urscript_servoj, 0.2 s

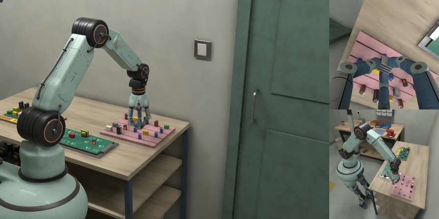R joints 6 33 96 0 45 -97, 521 -54 105, 1 -1 -100, -2 100 -1, 15, tips 0 -15 146, 14 8 146, -13 7 146. Torso joints 307. Base. Camera -924 -955 918, 81 43 -40, 47 -88 1
servoj([0.0987, 0.5809, 1.6774, 0.0071, 0.7793, -1.6902])
rq_move(228)
set_thumb([0.000, -0.015, 0.146])
set_index([0.014, 0.008, 0.146])
set_middle([-0.013, 0.007, 0.146])
set_torso([0.307])
set_base([0.000, 0.000, 0.0000])

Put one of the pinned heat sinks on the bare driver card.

servoj([0.0063, 0.5291, 1.7672, -0.0025, 0.7477, -1.5875])
rq_move(254)
set_thumb([0.000, -0.009, 0.143])
set_index([0.004, 0.002, 0.141])
set_middle([-0.004, 0.002, 0.141])
set_base([0.000, 0.000, -0.0001])
